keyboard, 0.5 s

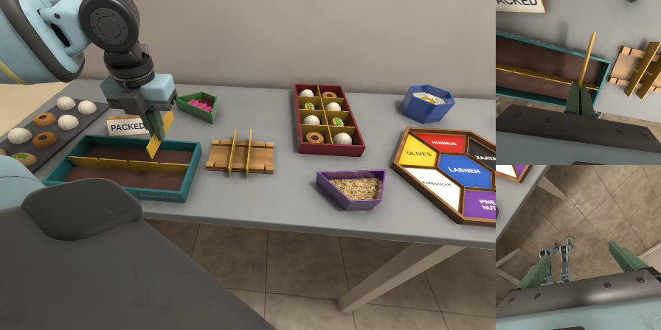R 436 130 -62, 0 100 1, 81 0 -58, 110. L -190 302 366, 1 100 0, 100 -1 -9, 2. Base. Camera 405, 0 74 67, 100 0 0

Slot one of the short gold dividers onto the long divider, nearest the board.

L> a100 s16 e1 x2
